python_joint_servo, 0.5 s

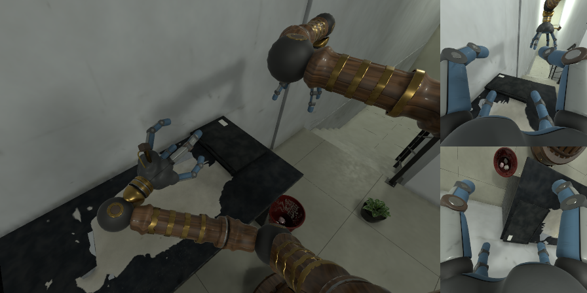R joints -21 92 95 98 89 94 40, 648 -465 1082, -3 15 -99, 44 89 12, 195, tips 0 -110 179, 109 0 179, 0 109 179, -109 0 179. L joints -43 35 80 107 63 -116 68, 688 110 1128, 36 -93 0, -65 -25 72, 140, tips 0 80 179, 80 0 179, 0 -80 179, -80 0 179. Torso joints 406. Camera 242 340 1620, 52 -45 -72, -65 -76 1
right.servo_j([-0.370, 1.608, 1.650, 1.705, 1.557, 1.642, 0.695])
right.gripper.move(0.195)
right.move_thumb(0.000, -0.110, 0.179)
right.move_index(0.109, 0.000, 0.179)
right.move_middle(0.000, 0.109, 0.179)
right.move_ring(-0.109, 0.000, 0.179)
left.servo_j([-0.756, 0.610, 1.392, 1.874, 1.105, -2.021, 1.184])
left.gripper.move(0.140)
left.move_thumb(0.000, 0.080, 0.179)
left.move_index(0.080, 0.000, 0.179)
left.move_middle(0.000, -0.080, 0.179)
left.move_ring(-0.080, 0.000, 0.179)
torso.move(0.406)

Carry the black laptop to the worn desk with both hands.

right.servo_j([-0.377, 1.598, 1.683, 1.603, 1.590, 1.636, 0.868])
left.servo_j([-0.341, 0.510, 0.828, 1.627, 1.435, -2.008, 1.290])
left.move_thumb(0.000, 0.080, 0.178)
